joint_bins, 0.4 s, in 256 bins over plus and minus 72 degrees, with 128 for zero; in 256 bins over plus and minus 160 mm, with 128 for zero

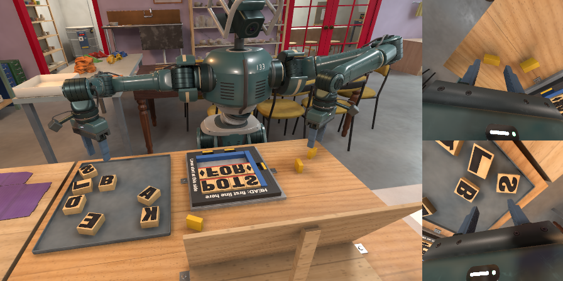R joints 112 99 -98 108 -89 104 46, 315 -511 83, 1 0 -100, -60 -80 0, 63. L joints 126 56 -120 132 -75 78 -76, 328 208 68, 0 0 -100, 57 -82 0, 52. Torso joints 317. Base. Camera 978 -230 482, -86 10 -50, 13 99 -2

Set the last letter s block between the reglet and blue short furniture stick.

124 130 127 114 124 123 139 145 128 128 128 128 128 128 128 120 128 128 128 128
